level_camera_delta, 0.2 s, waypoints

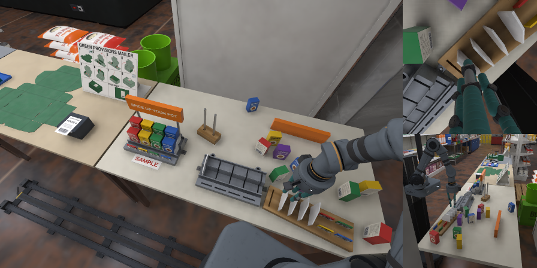R 349 701 229, 0 100 0, 88 0 -47, 28. Base. Camera 818, 0 81 59, 100 0 0

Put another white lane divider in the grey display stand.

R499519501
